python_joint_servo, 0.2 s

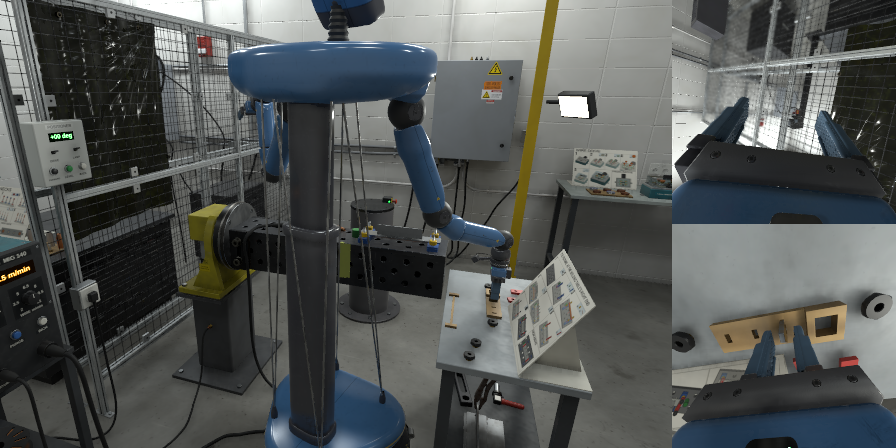R joints 39 17 56 0 -73 36, 416 -490 45, 0 0 -100, 97 25 0, 28. L joints 60 35 135 1 -105 0, 346 676 670, 46 78 -42, -86 50 0, 94. Torso joints 769. Base. Camera -1107 -709 791, 81 50 -31, 53 -85 1
right.servo_j([0.685, 0.295, 0.979, 0.002, -1.274, 0.637])
right.gripper.move(0.028)
left.servo_j([1.052, 0.613, 2.357, 0.011, -1.835, 0.001])
left.gripper.move(0.094)
torso.move(0.769)
base.move(0.000, 0.000, 0.000)

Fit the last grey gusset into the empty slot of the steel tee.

right.servo_j([0.685, 0.296, 0.972, 0.002, -1.266, 0.637])
